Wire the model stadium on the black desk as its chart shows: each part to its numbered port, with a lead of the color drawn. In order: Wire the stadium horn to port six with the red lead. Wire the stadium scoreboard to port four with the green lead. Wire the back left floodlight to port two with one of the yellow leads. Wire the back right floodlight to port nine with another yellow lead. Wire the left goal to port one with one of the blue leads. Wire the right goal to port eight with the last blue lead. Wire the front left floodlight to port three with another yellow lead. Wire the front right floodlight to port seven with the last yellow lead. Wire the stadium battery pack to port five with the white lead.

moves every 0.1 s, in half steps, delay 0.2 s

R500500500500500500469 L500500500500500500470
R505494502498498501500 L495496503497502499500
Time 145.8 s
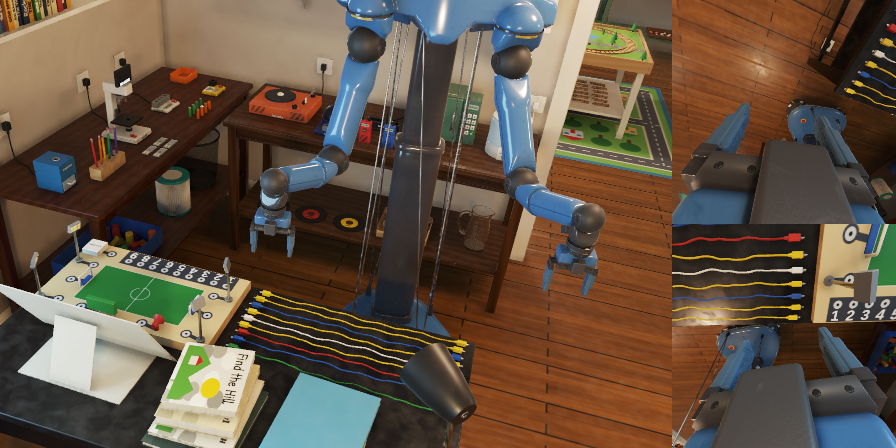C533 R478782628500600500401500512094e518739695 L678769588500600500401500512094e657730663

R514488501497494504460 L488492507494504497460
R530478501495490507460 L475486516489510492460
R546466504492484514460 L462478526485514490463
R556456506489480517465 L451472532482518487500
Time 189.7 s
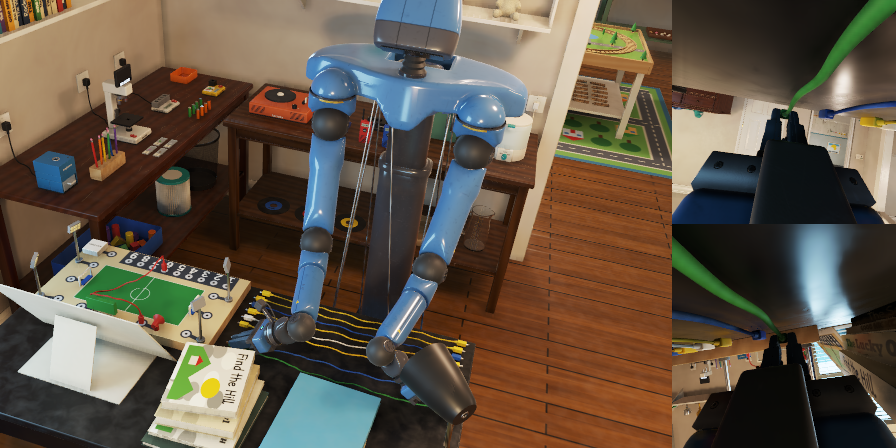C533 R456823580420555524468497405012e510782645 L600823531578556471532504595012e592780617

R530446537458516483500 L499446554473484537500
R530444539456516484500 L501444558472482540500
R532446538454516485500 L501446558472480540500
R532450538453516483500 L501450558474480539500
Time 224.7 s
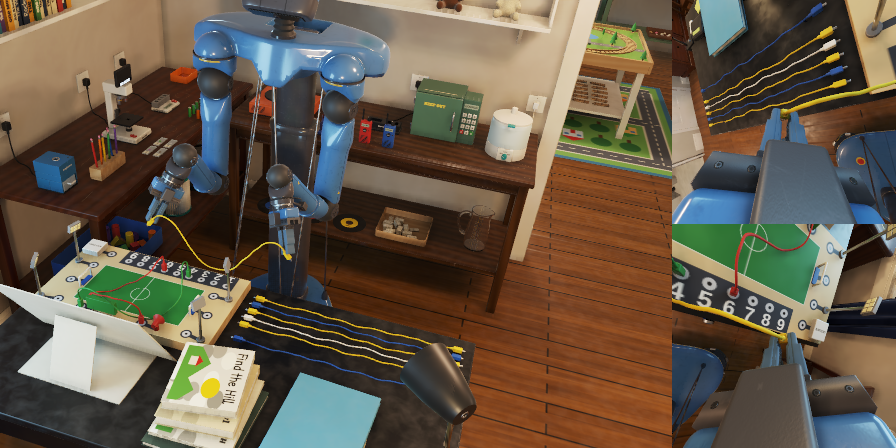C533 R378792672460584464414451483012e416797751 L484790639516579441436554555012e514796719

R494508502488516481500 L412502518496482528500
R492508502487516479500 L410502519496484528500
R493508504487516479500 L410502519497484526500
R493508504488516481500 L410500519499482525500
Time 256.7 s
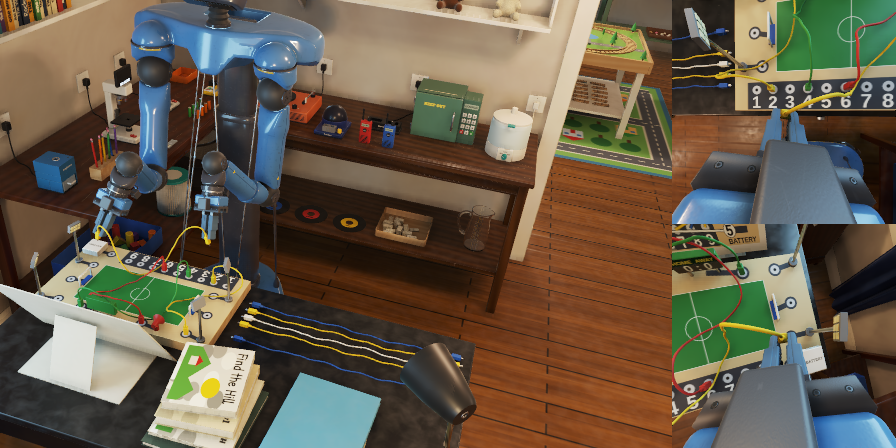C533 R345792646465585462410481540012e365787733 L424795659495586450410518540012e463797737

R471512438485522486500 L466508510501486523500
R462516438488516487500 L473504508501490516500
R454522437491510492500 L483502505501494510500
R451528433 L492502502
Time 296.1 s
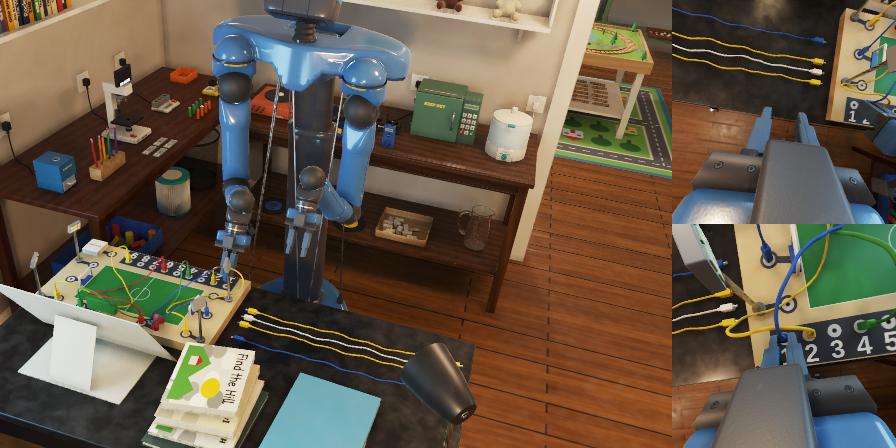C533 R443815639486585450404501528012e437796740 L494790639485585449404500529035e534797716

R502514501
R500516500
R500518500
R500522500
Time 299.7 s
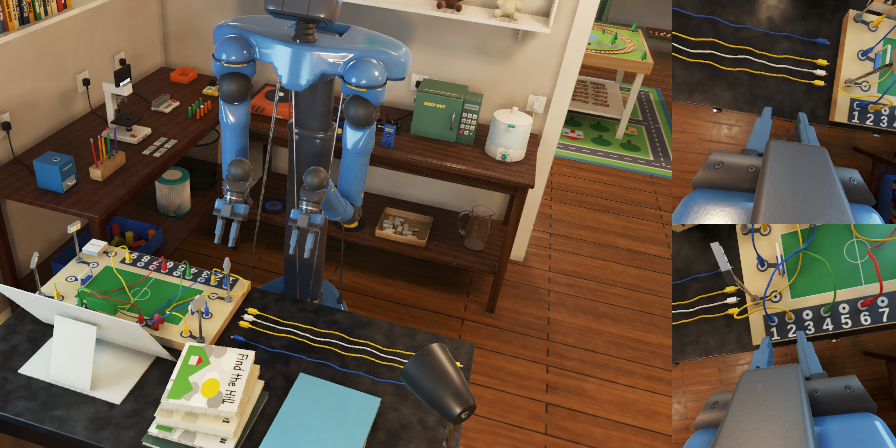C533 R438793654486584448404501528035e436797743 L499790637485585449404500529035e535797717

R496496501 L515498495
L508498498
hold
hold
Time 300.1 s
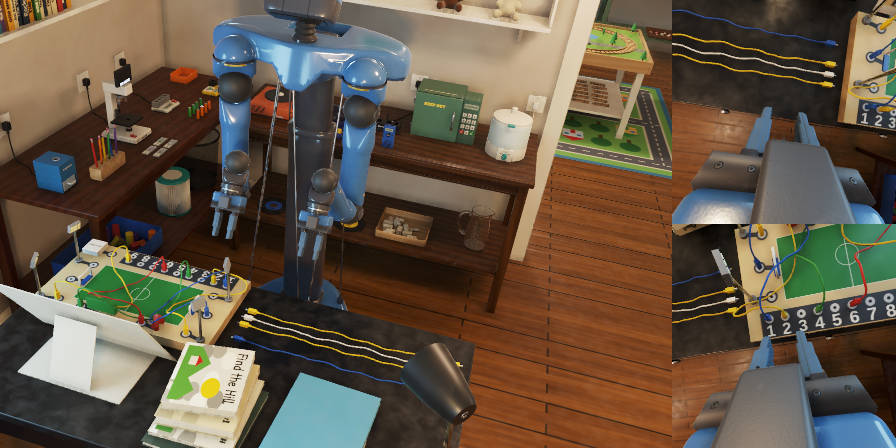C533 R437790656486584448404501528035e436797743 L504790636485585449404500529035e536797717

hold
B500503500
B502510500
B504519500
B506529500
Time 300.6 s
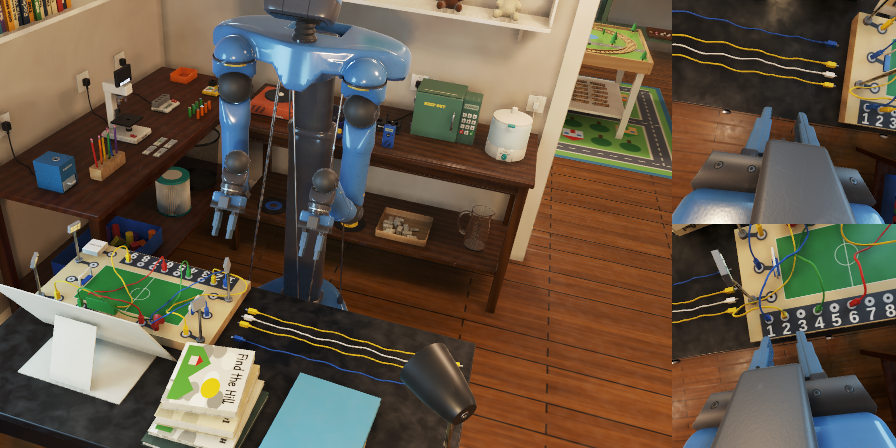C533 R437790655486584448404501528035e438797742 L504790636485585449404500529035e538797717

B508539500
L506502498 B509547500
B510554500
B511559500
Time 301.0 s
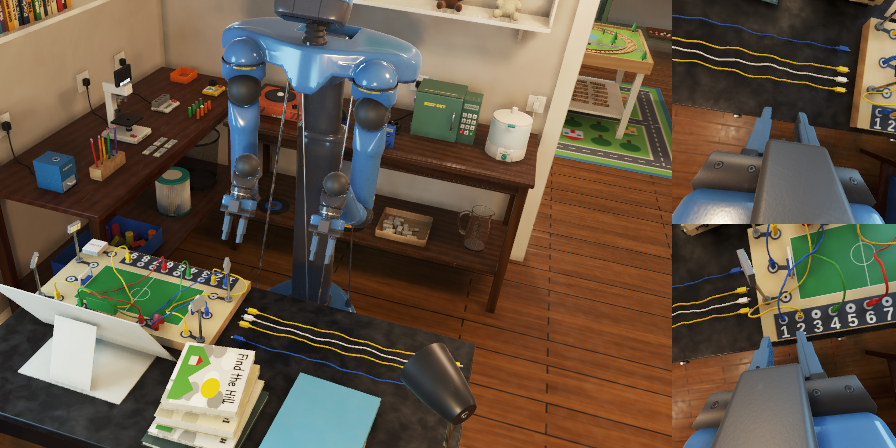C533 R450790649486584448404501528035e452797734 L517790629485585449404500528035e552797709

B513562500
B513564500
B513565500
B512564500
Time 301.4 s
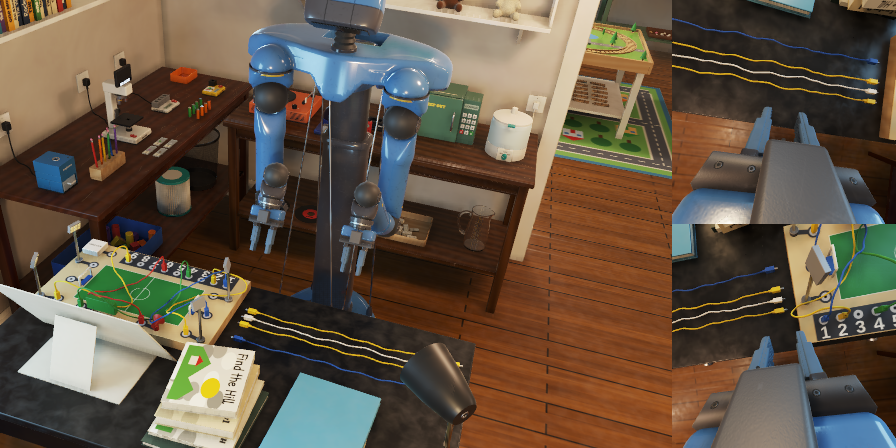C533 R474790636486584448404501528035e477797721 L541790616485585449404500528035e577797696

B512562500
B511558500
B510551500
B509544500
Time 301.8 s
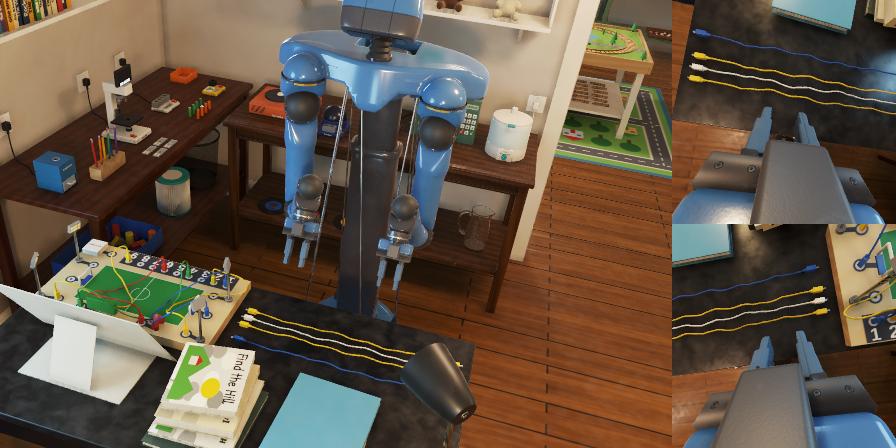C533 R500790623485584449404500528035e502797708 L567790603485585449404500529035e601797683

B507535500
B505526500
B503517500
hold
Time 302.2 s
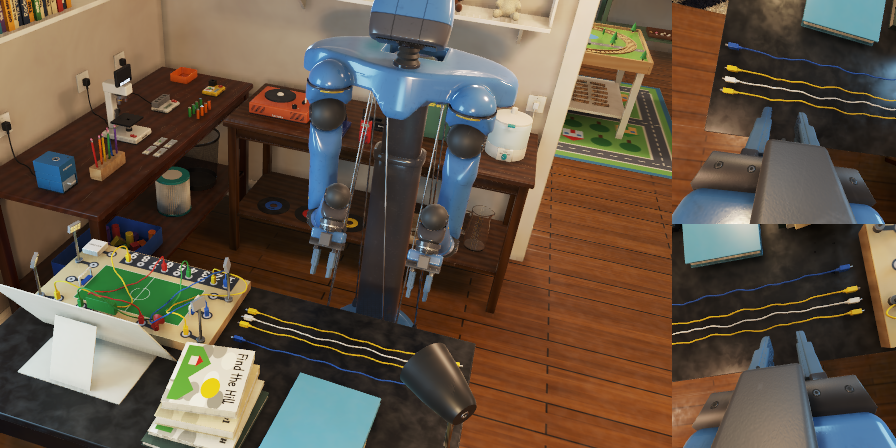C533 R516790614485585449404500528035e516797701 L583791594485585449404500529035e616797676

hold
hold
hold
hold
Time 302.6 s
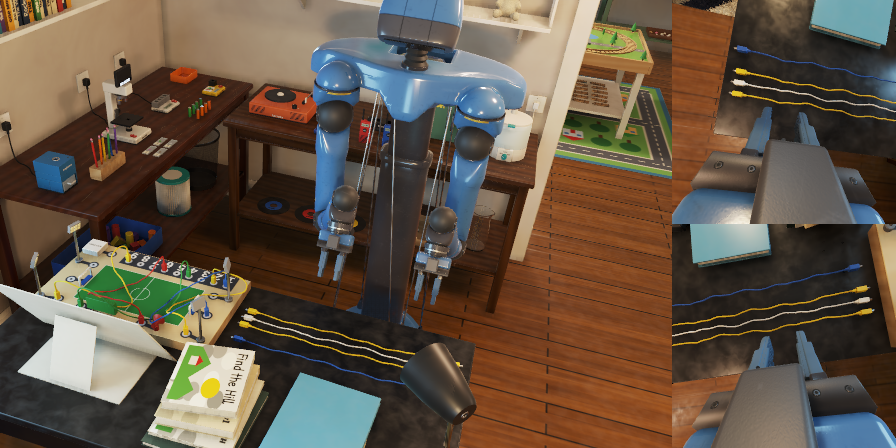C533 R518790613485584448404500528035e518797700 L586790593485585449404500529035e617797675

hold
hold
hold
hold
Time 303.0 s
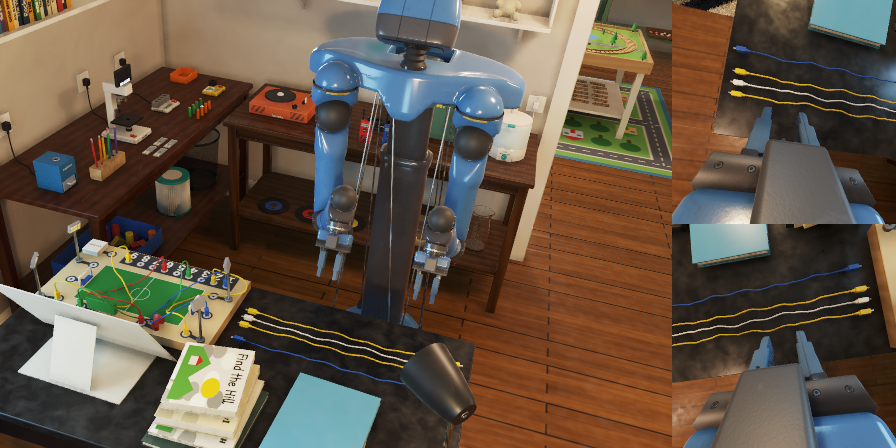C533 R518790613485584449404500528035e518797700 L586790593485585449404500529035e617797675

R491502497503494503500 L502502493501504496500
R479506492507488508500 L508506483501510489500
R462510484511480517500 L514510471502518479500
R448514478516470526500 L518514461502526470500
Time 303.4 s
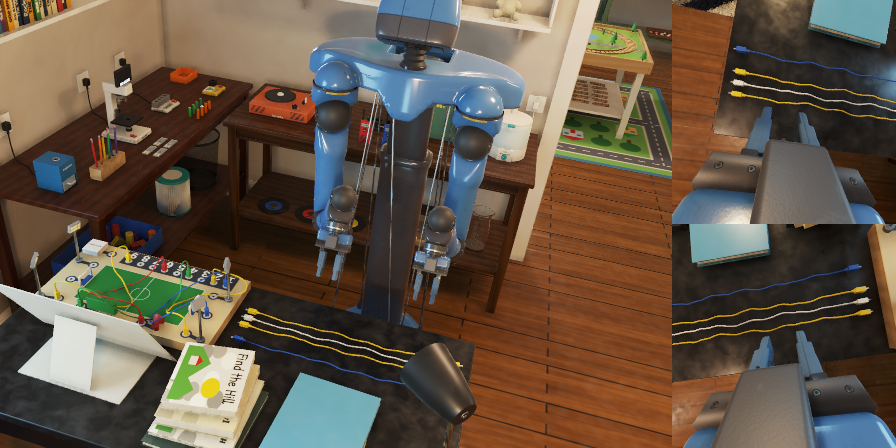C533 R517791613485585449403498525035e518796699 L586791592486585449405502531035e617797673

R441518476519466530500 L518516455502530464500
R439516476522466533500 L519518453503530460500
R441516476525468534500 L521516452505530459500
R443514477525470534500 L521516452506530458500
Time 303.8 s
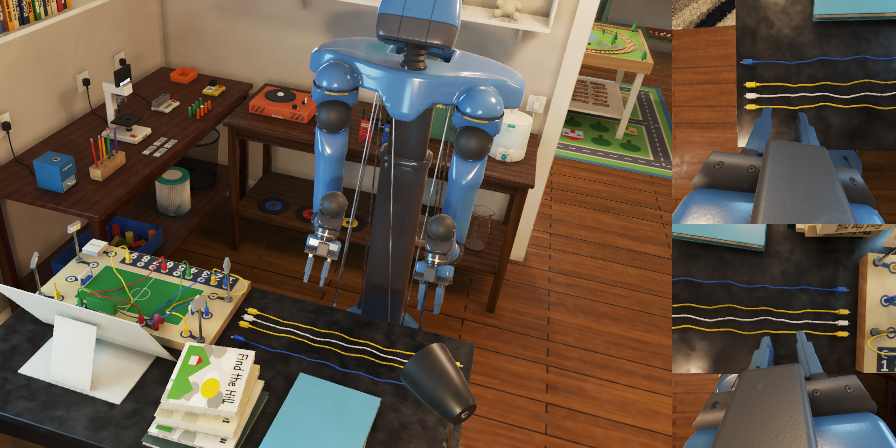C533 R505794608479588457403478501035e516795692 L590794583497588453416523549035e614796665

R446514479527472534500 L520516454508528458500
R448514478529474533500 L517514459508526458500
R448514478532474532500 L517512459511524459500
R448512480536474531500 L517514459515524458500
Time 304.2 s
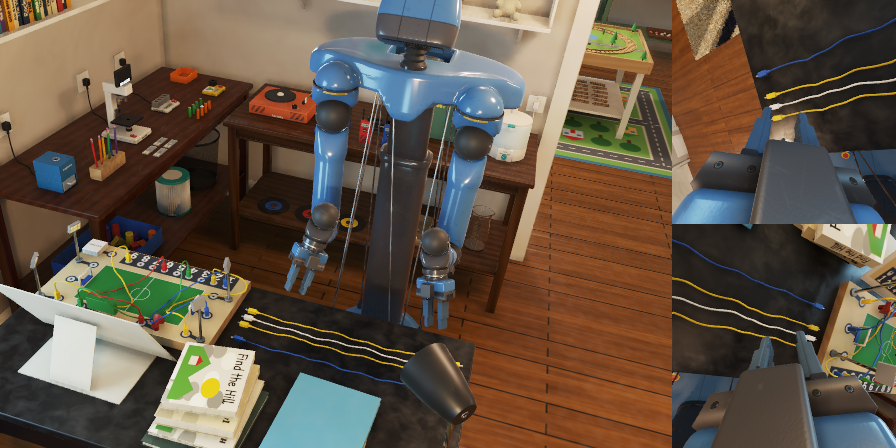C533 R493798603465588468414456473035e515793684 L594798573515589457440543567035e610794656

R448512480540476528500 L517514459519524459500
R450514479541478525500 L518514461522522460500
R448514478545478524500 L518514461525520459500
R448514478549480523500 L517514459527518459500
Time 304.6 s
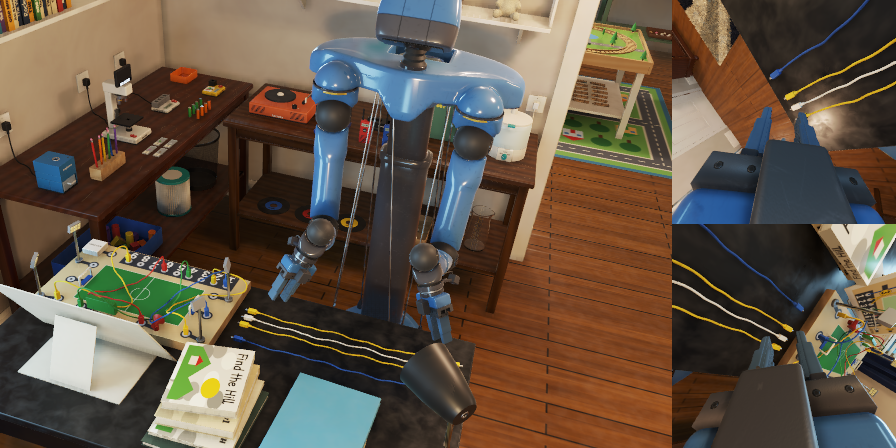C533 R481801598450586485432451445035e514790675 L598801564535586463468548582035e605790647

R448514480548482521500 L517512459530516462500
R450514479547484517500 L517512459530514462500
R450512479545482518500 L517514459530516462500
R448512480541478519500 L517516459528518462500
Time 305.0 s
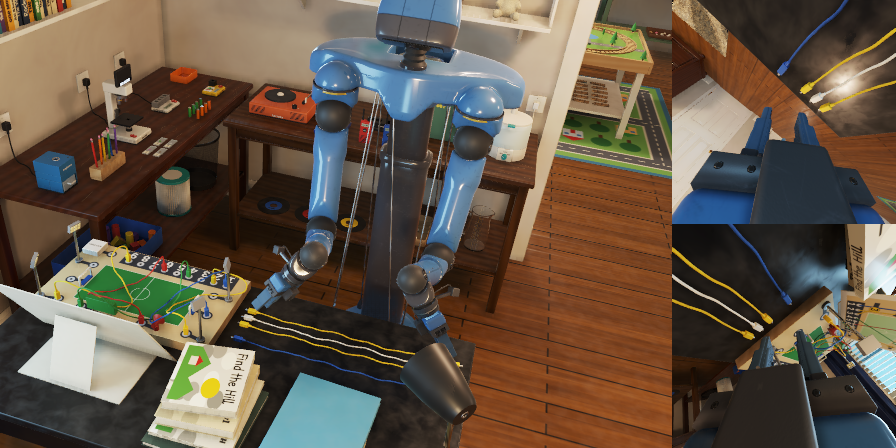C533 R470804593437578507450467420035e512784663 L602804555556579476493534594035e600784636

R453514481535474521500 L512518463524522462500
R463518480533472519500 L502520472520526463500
R489526483528476519500 L486528488518524470500
R512534486522480517500 L473534500514520477500
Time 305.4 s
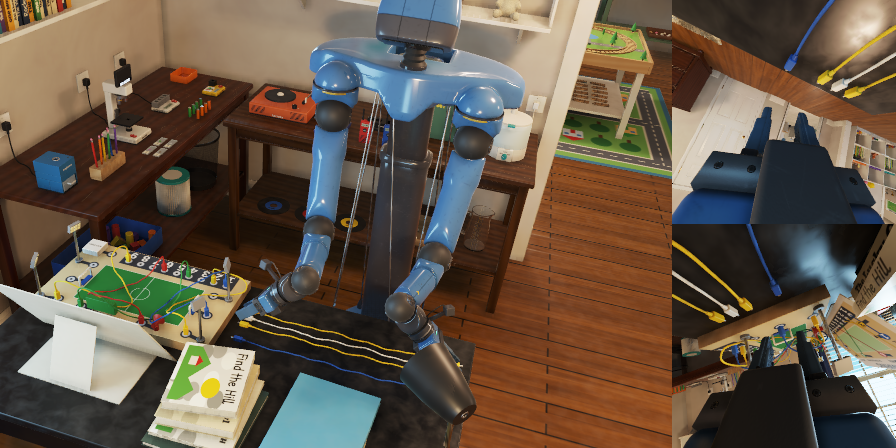C533 R459808589425563518468488406035e511780657 L605808546575564481514512598035e595778629

R524538491513486509500 L473536506506514486500
R524536495505492503500 L481530506502506493500
R514526498 L490522503
R504516501500500500500 L498512501
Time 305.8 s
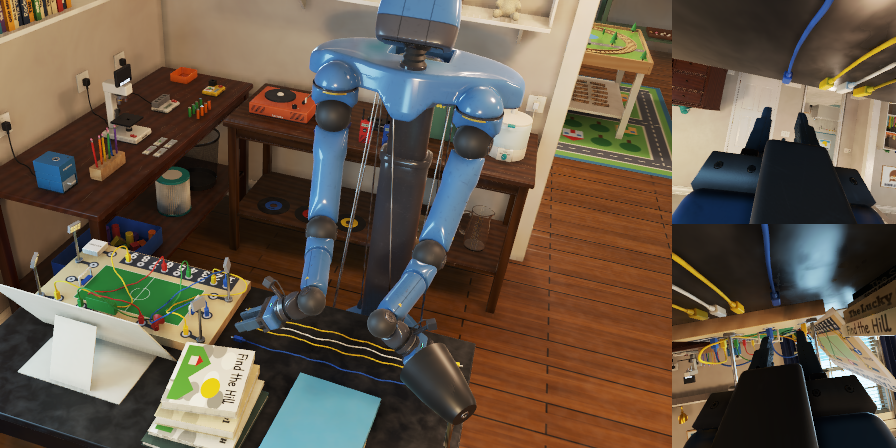C533 R461815586417553516481500402035e514779656 L600815546581553476528500596035e591776629

L500506500
R500502500
hold
hold
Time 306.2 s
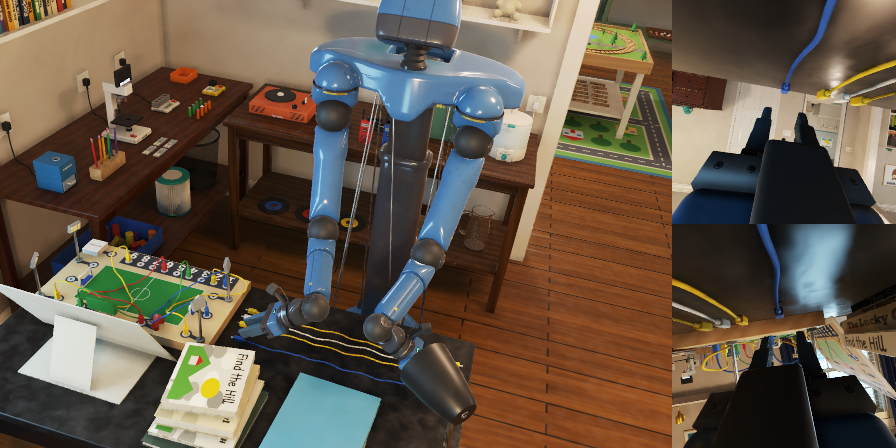C533 R462818586417553516481500402035e514779656 L599818546582553477528500596035e591776629

hold
R497504503500502500496 L504506499500502500496
R493510504500504500490 L510512497500502500490
R490516503500506500500 L515516494
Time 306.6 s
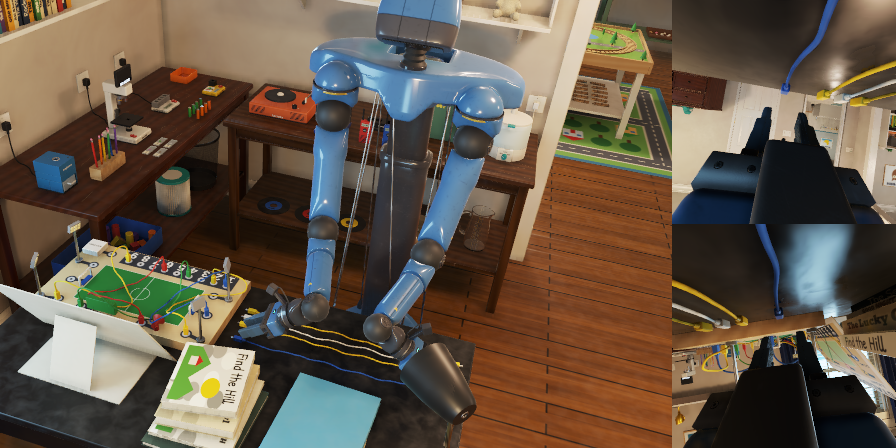C533 R462819586417553516481500402035e514779656 L600818546581553476528500596035e591776629

R488520501500508500487 L518518490500500500487
R487522504500508500500 L516522491
R489522505500506500500 L513524494
R493522504 L508522498
